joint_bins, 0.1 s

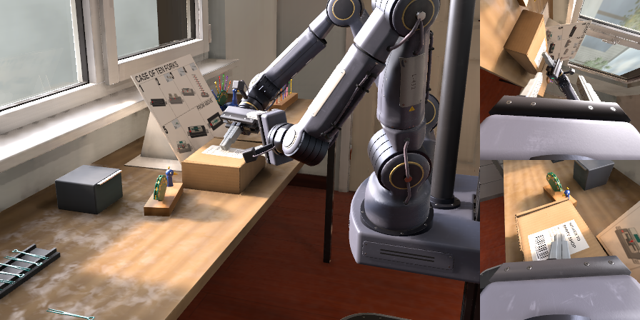R joints -20 40 -21 98 70 49 57, 534 -4 87, 23 79 -56, 96 -27 0, 0. L joints 23 0 -12 140 86 65 127, 380 184 189, 69 -71 -14, 21 1 98, 70. Torso joints 355. Base. Camera -42 1397 553, 34 -89 -32, -94 -35 -1

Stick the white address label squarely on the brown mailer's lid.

127 127 128 128 127 128 130 1 128 127 128 128 127 127 130 255 128 128 128 128
